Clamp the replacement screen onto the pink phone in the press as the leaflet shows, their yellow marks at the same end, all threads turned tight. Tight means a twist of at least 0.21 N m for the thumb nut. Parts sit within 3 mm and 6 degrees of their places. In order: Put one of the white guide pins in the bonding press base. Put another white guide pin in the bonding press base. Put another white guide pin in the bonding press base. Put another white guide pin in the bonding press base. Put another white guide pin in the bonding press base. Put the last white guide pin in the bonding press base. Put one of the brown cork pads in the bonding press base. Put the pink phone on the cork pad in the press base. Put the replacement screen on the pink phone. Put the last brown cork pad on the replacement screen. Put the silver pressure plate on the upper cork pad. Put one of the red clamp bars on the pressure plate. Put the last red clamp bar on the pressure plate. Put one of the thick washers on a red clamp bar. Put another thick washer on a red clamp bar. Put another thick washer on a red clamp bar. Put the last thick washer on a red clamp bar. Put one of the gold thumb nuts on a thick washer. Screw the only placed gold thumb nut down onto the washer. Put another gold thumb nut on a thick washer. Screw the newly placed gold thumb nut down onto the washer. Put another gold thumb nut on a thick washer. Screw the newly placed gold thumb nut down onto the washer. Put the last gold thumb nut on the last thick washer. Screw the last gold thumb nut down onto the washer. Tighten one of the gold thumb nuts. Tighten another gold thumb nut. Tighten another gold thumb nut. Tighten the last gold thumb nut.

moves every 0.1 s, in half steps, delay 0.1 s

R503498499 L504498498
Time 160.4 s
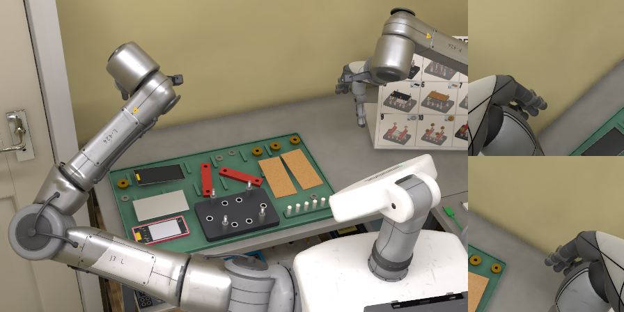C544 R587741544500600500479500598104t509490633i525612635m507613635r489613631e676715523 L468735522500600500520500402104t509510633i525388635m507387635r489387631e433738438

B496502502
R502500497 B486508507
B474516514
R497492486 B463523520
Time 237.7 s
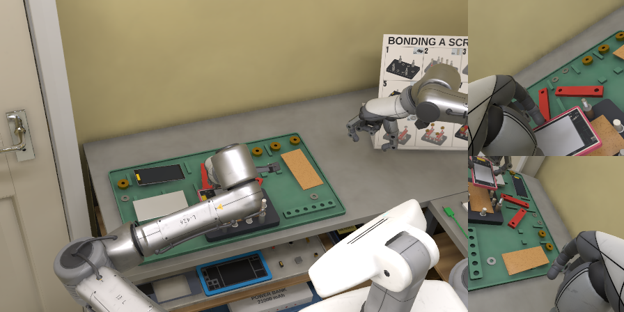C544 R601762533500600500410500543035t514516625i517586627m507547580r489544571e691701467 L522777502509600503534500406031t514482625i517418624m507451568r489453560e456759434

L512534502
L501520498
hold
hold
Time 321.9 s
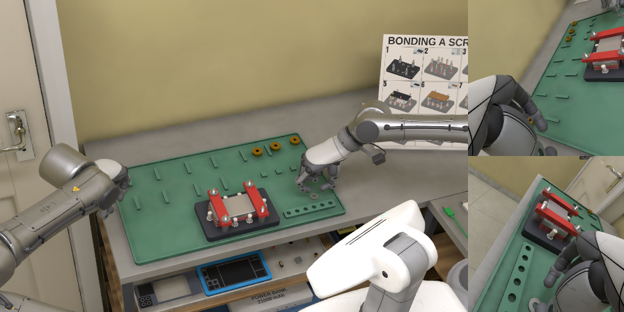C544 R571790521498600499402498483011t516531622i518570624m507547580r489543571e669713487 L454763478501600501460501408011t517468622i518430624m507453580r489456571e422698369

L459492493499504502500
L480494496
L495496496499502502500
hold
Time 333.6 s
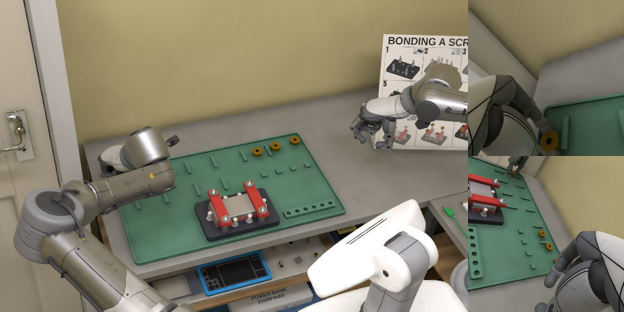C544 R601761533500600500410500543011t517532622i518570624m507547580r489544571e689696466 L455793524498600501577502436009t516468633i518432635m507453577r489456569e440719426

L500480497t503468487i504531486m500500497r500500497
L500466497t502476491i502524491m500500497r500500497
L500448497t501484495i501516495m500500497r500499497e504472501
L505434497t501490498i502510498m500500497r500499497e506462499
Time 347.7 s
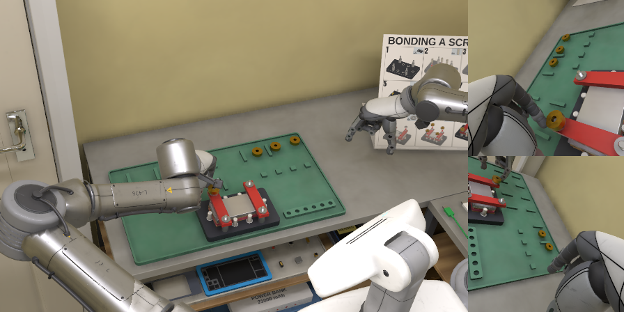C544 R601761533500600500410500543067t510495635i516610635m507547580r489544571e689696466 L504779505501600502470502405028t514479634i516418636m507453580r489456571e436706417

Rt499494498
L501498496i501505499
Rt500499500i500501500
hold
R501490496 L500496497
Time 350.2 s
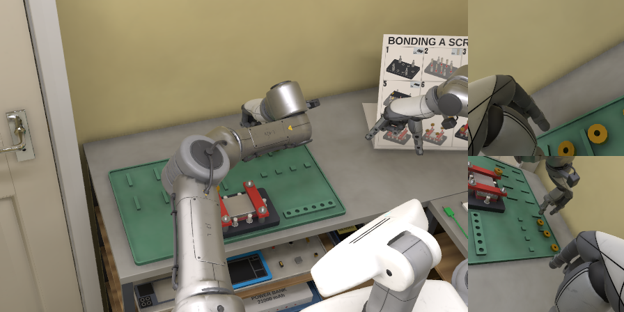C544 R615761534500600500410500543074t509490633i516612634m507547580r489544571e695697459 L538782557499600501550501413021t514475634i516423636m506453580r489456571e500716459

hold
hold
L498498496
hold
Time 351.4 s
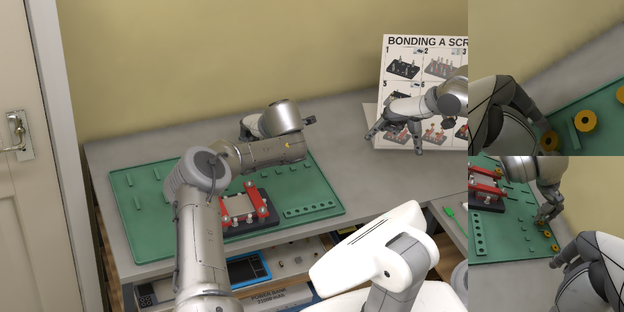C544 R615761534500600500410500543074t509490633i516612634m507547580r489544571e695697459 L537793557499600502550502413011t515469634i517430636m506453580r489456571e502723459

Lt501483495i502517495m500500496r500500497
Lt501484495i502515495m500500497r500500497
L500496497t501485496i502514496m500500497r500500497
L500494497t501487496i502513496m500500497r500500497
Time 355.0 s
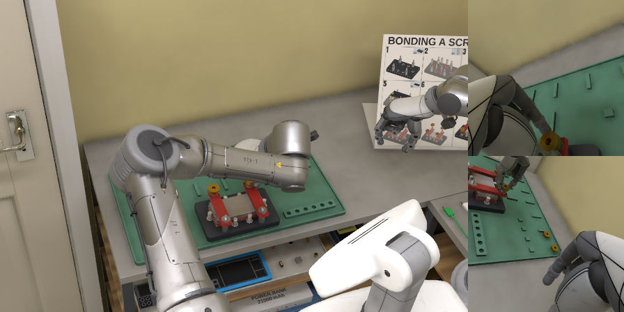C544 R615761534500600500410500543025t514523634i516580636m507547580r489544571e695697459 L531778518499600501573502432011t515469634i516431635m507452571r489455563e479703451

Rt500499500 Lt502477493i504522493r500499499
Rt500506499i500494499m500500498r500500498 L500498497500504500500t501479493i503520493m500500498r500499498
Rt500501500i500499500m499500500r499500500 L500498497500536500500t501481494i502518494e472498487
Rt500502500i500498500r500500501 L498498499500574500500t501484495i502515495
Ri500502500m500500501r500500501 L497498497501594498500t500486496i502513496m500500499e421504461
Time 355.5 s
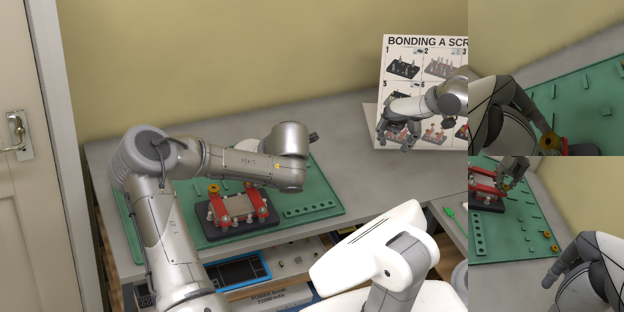C544 R615761534500600500410500543020t514525634i517574635m507547579r489544570e695697460 L531778518498600501566502425010t516468634i516431635m507452569r489454561e476703449

L498498496501600498500t500488497i502511497
L500498497501600498500t500488497i501510497e431508459
L498498499501598498500t500489497
L498498499501568498500t500489497
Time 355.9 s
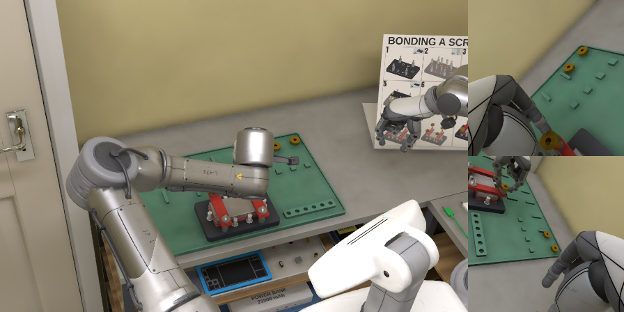C544 R615761534500600500410500543021t514525634i517576635m507547580r489544571e695697459 L531778518499600502499502400011t515468634i516431635m507452568r489454561e460703441

Lt500490497i502510497
L498498499500504497500t500489497
Lt500487497
Lt501484496i502513496
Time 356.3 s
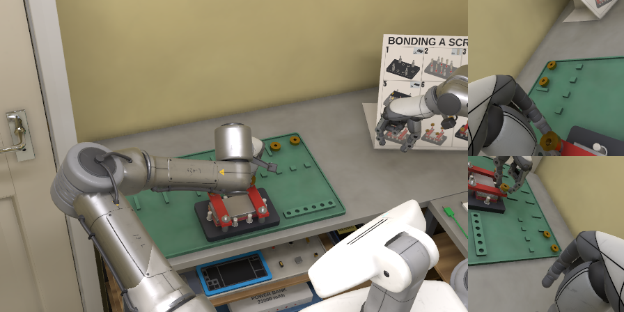C544 R615761534500600500410500543021t514525634i517576635m507547580r489544571e695697459 L531778518500600502469502405011t515469634i517432635m507452568r489454561e456703437

Lt501485496
L500498497t500494499i500505499
Lt500501500i500499500
Lt500501500
Lt500501500
Lt500501500i500499500
Lt500502500i500498500
Lt499506500i500494500m500501502r500501502
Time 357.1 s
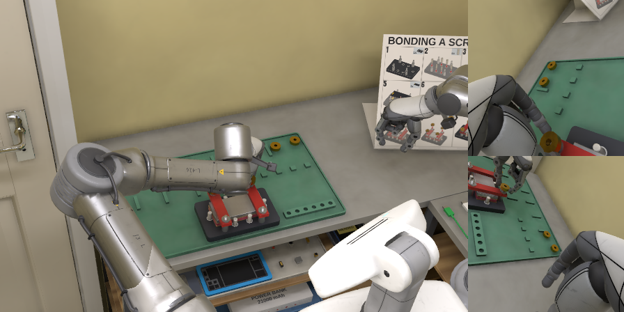C544 R615761534500600500410500543021t514525634i517576635m507547580r489544571e695697459 L531778518501600502469502405014t515471634i517429635m507452568r489454561e456703437

Lt499508500i500491500m500501506r500501505
Lm500502508r500503507
Lm500501508r500502507
Lm500500506r500501505
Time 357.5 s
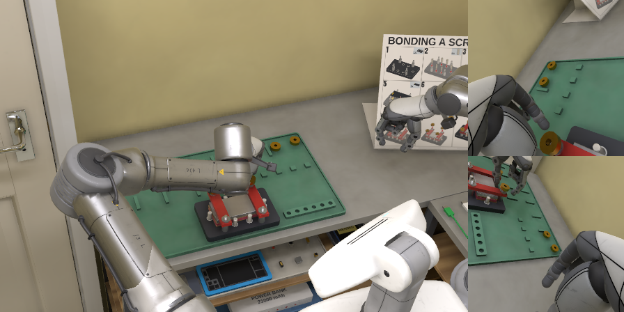C544 R615761534500600500410500543021t514525634i517576635m507547580r489544571e695697459 L531778518501600502469502405025t514479634i517420635m507454576r489457568e456703437

L498498496
L496498492
L495498488r500500501
L496498486
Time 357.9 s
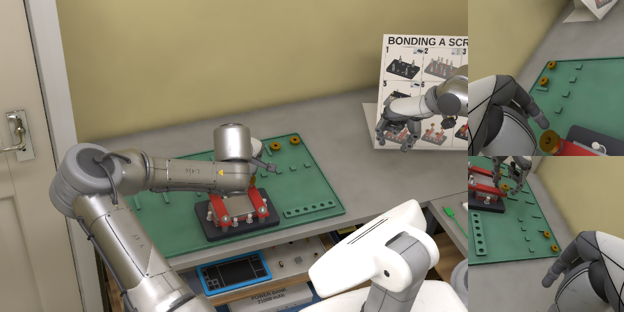C544 R615761534500600500410500543021t514525634i517576635m507547580r489544571e695697459 L531778517501600502469502405026t514479634i517420635m507453579r489457571e456703437

L494498485
L494498485
L496498486m499500501
L506498477
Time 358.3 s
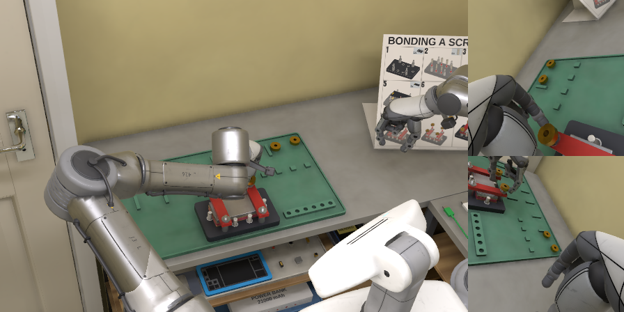C544 R615761534500600500410500543021t514525634i517576635m507547580r489544571e695697459 L530778515501600502469502405028t514479634i517417636m507453580r489457571e454703436

L519500464i500504500e500498500
L514500457i500508500e495498496
L499500458i500511500e486500489
L476500470i500511499e481498482
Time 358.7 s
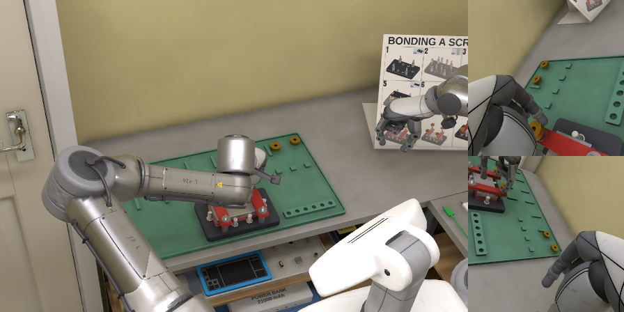C544 R615761534500600500410500543021t514525634i517576635m507547580r489544571e695697459 L533778508501600502469503405029t514479634i516415636m506453580r489457571e453703435

L460500488i500507499
L460498511i500500499
L467498527i499497500
L484498536
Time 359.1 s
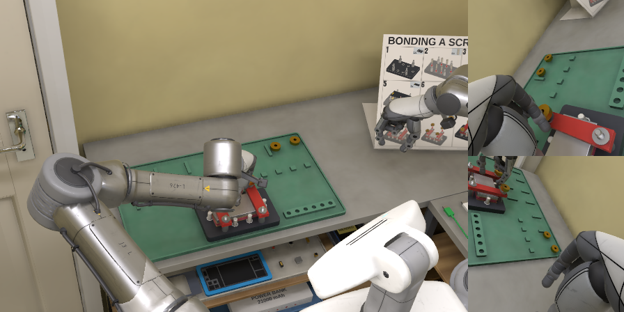C544 R615761534500600500410500543021t514525634i517576635m507547580r489544571e695697460 L525778508501600502469502405023t514479634i517426634m506454580r489457571e448702430

L504500537i499493501
L522500523i499492501
L537498505i500492501
L544496484
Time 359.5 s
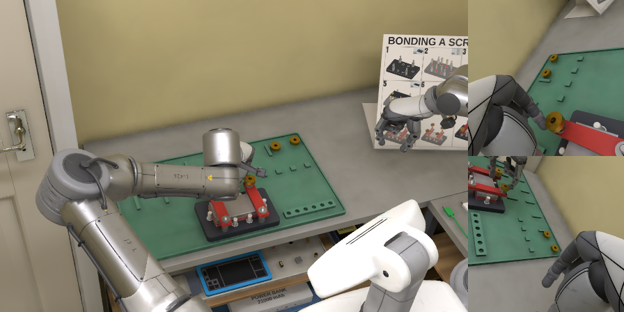C544 R615761534500600500410500543021t514525634i517576635m507547580r489544571e695697460 L526779514501600502470502405027t514479634i515418635m506453580r489457571e451703433

L538498466
L520498457i501505500e498498499
L499500458i501509500
L477500471i501510500
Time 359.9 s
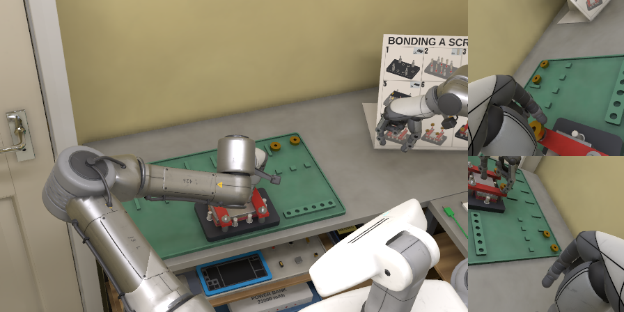C544 R615761534500600500410500543021t514525634i517576635m507547580r489544571e696697459 L533778507500600503469503405030t514479634i516412636m506453580r489457571e452703434

L462500487i500510499
L457500509i499507499
L462500528
L480500538i498498500
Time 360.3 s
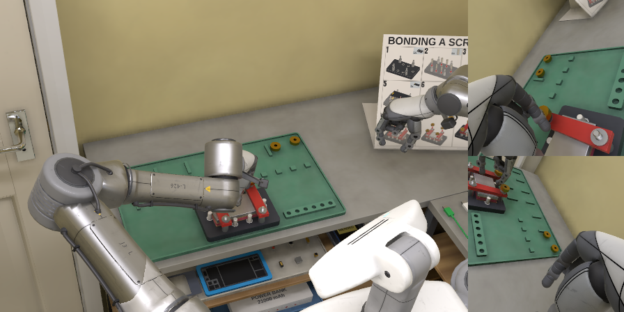C544 R615761534500600500410500543021t514525634i517576635m507547580r489544571e695697460 L526778507501600502469502405023t514479634i518426635m506453580r489457571e448703431

L501500537i498495501
L523500522i499495501
L537498505i499495501e529498524
L542496483i500496500
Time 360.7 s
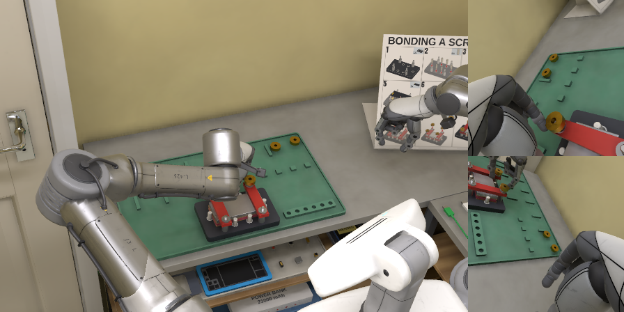C544 R615761534500600500410500543021t514525634i517576635m507547580r489544571e695697460 L528779514501600502470502405027t514479634i515418636m506453580r489457571e453702434

L538498464
L521498455i502506499
L498500455i502510499
L476500470i502511499
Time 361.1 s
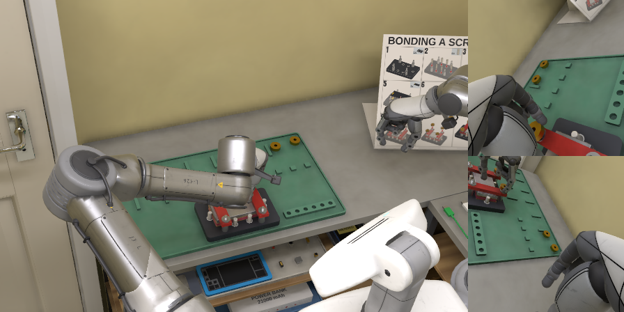C544 R615761534500600500410500543021t514525634i517576635m507547580r489544571e696697459 L533779507500600502469502405029t514479634i516415635m506453580r489457571e452703434

L460500488i501508499
L458500510i500503500
L464500528i499499501
L482500534i498496501
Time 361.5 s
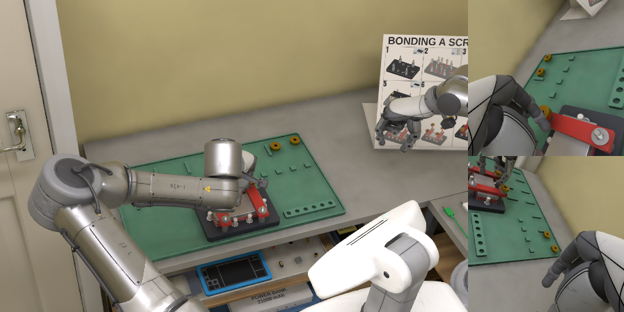C544 R615761534500600500410500543021t514525634i517576635m507547580r489544571e695697460 L525779508501600502469502405023t514479634i518427634m506453580r489457571e448703430

L502500535i498493501
L522500523i498491501e528498526
L537500505i499491501e531496525
L542498483e522500518
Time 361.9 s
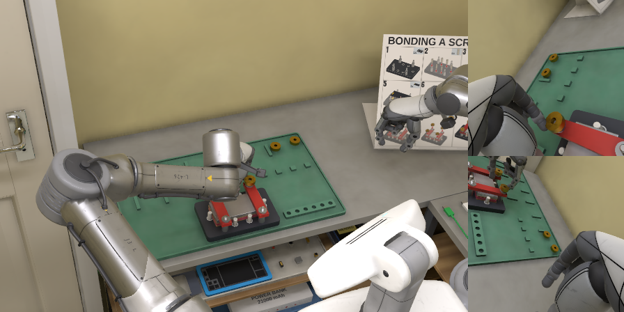C544 R615761534500600500410500543021t514525634i517576635m507547580r489544571e695697460 L526779514501600502470502405026t514479634i515419635m506453580r489457571e451703433

L538498464e506508508
L520498457i502505500e494506498
L500498456i502509500
L477500468i501511500
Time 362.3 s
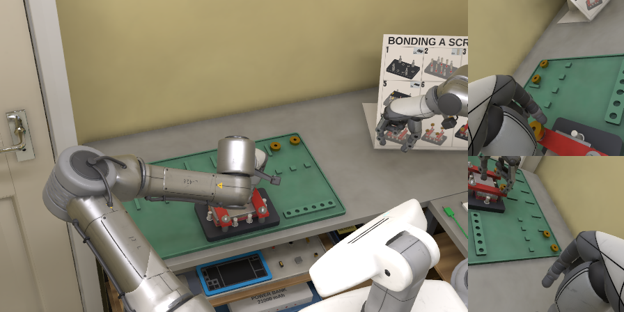C544 R615761534500600500410500543021t514525634i517576635m507547580r489544571e696697459 L533779507500600502469502405030t514479634i517413636m506453580r489457571e452703434

L460500488i500510499
L456500510i499506499
L462500528i498501499
L481500536i498497500
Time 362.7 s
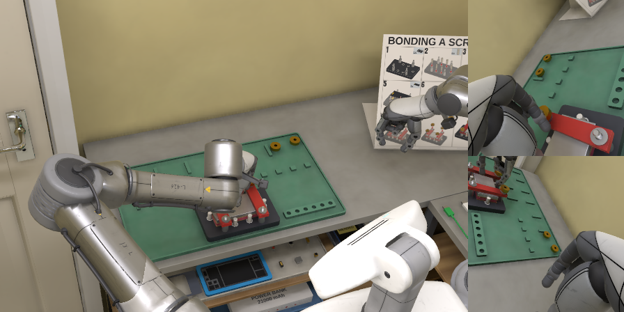C544 R615761534500600500410500543021t514525634i517576635m507547580r489544571e695697460 L525779508501600502469502405023t514479634i517427634m506453580r489457571e448703430

L502500535i498494501
L523500522i499494501
L535498505i499494501e529496524
L532496495i500496500e520498516
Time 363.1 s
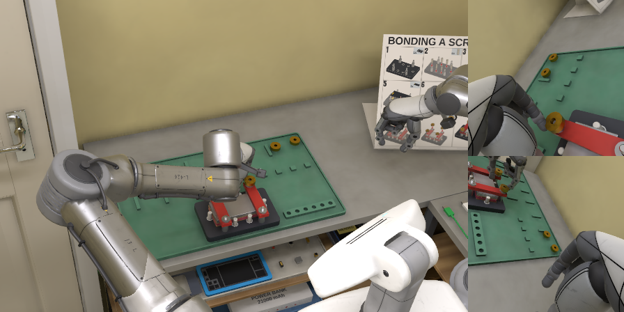C544 R615761534500600500410500543021t514525634i517576635m507547580r489544571e695697460 L527779514501600502470502405026t514479634i515420635m506453580r489457571e451703433

hold
hold
Li502504500
Li502505500
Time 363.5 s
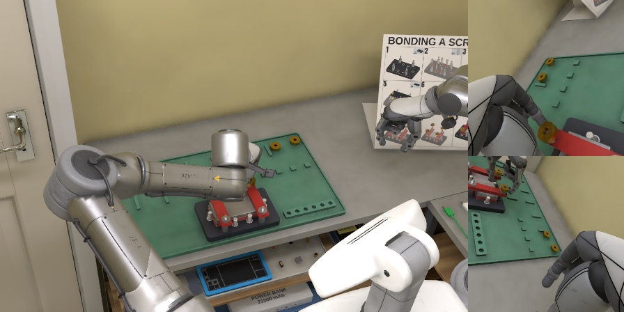C544 R615761534500600500410500543021t514525634i517576635m507547580r489544571e695697459 L530779514501600502470502405029t514479634i515415635m506453580r489457571e454703435

L507498485i502506500
L516498474i501507500
L517498467i501510499
L509498464i501512499
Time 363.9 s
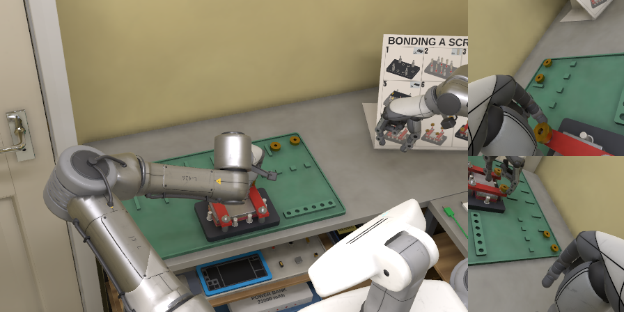C544 R615761534500600500410500543021t514525634i517576635m507547580r489544571e696697459 L532779511501600502469502405030t514479634i516412636m506453580r489457571e454703435

L495500468i501513499
L485500475i500511499
L477500484i500504499
L476500491i499497500
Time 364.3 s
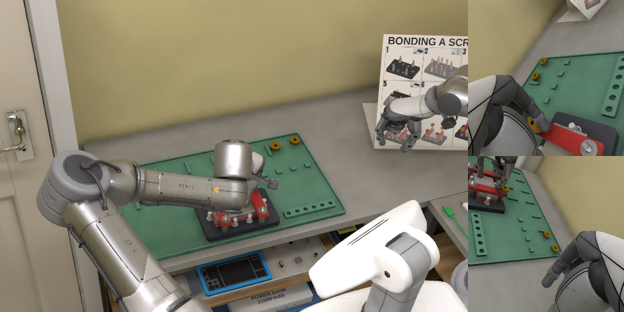C544 R615761534500600500410500543021t514525634i517576635m507547580r489544571e695697459 L531779506501600502469502405024t514479634i517425635m506453580r489457571e451703433

L475498502i499494501
L475498511
L478500518i499495501e504492501
L483500524i499493501e506496505
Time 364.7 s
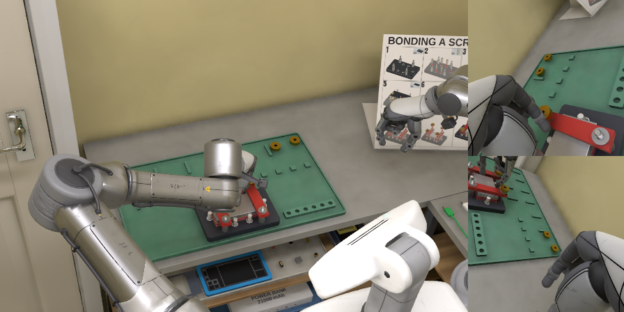C544 R615761534500600500410500543021t514525634i517576635m507547580r489544571e695697459 L525779508501600502469502405023t514479634i517426635m506453580r489457571e449703431

L493500528i498491501e511502512
L505500525i498490501e517502517
L510500513i499490500
L506498502
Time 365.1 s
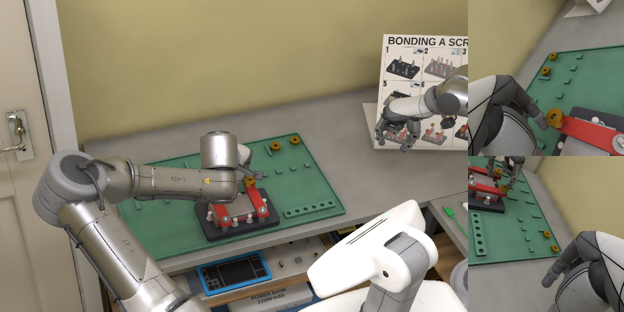C544 R615761534500600500410500543021t514525634i517576635m507547580r489544571e695697460 L525779513501600502469502405027t514479634i515418636m506453580r489457571e450703432

hold
Li500501500
L497498497i501504500
Li501506500
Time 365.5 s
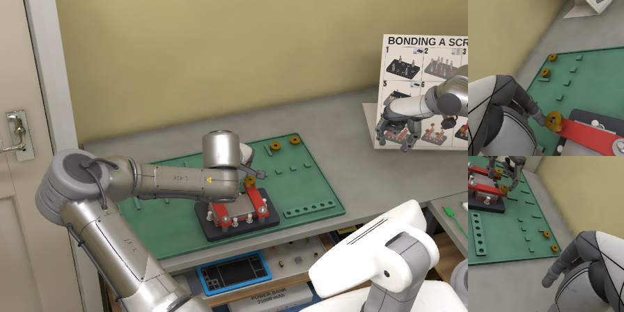C544 R615761534500600500410500543021t514525634i517576635m507547580r489544571e695697459 L525779513501600502469502405029t514479634i516414635m506453580r489457571e451703433

Li501506500
L497498497i500506500
hold
Li500506500
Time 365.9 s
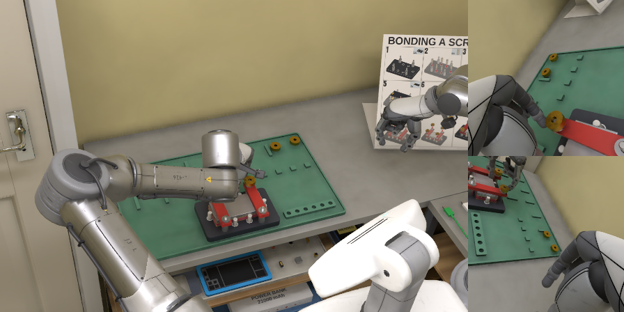C544 R615761534500600500410500543021t514525634i517576635m507547580r489544571e695697459 L525779513501600502469502405027t514479634i516418636m506454580r489457571e451702433

hold
hold
R485504506500502500500 L497496500i501503499
R470510517500506500500 L493492505
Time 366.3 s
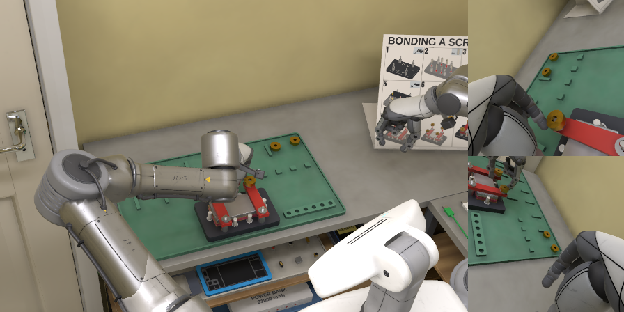C544 R615761534500600500410500543021t514525634i517576635m507547580r489544571e695697459 L525779513501600502469502405026t514479634i516420636m506454580r489457571e451702433

R452518530500512500500 L493482505
R437524539502516501500 L493472502i500499500
R421532549503518500500e435504566 L494466498i499498501
R408538559503522500500 L489462494i499498501
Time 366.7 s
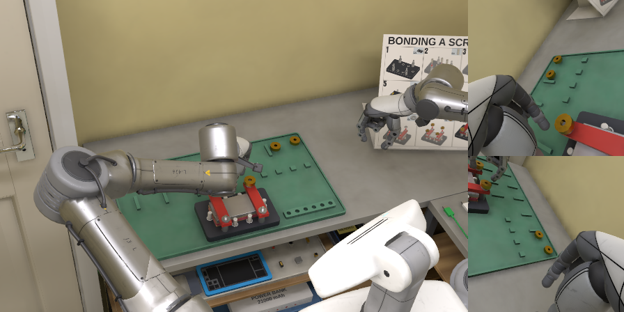C544 R601767543500600499415500553021t514525634i517576635m507547580r489544571e685698471 L524774515501600502469502405026t514479634i517421635m506454580r489457571e451699431

R398538564503524503500 L470460483500502500500
R398542564503524503500 L448464472
R398540564504524501500 L421472461500504500500e457474439
R404540561504524501500 L403482451e448478424
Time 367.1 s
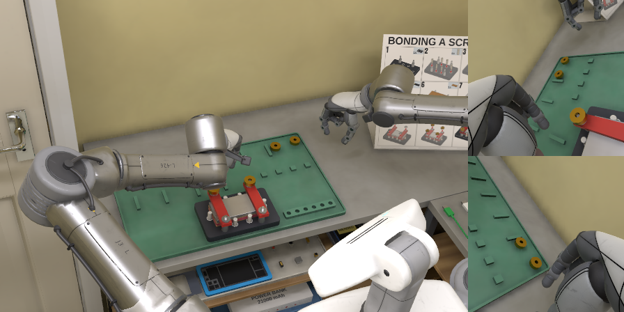C544 R582775556499600500424500565021t514525634i517576635m507547580r489544571e670701483 L516768511500600502468502405026t514479634i516419636m506454580r489457571e447695425

R416536552504520501500 L392488445497506500500e445486416
R430530544504516501500 L389490443497506500500e450488413
R453528532504512501500 L386490443497506500500e455488409
R473526517502508501500 L388488444499506502500e463490410
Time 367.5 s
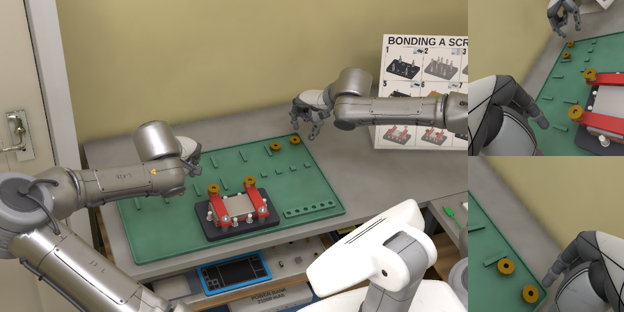C544 R564784568499600501434499575021t514525634i517576635m507547580r489544571e649709494 L489765498501600502464502407026t514479634i516419636m506454580r489457571e433690401

R489514507 L391488444499504502500
L391488444499504502500
L392490445497506500500
L397490449497506500500
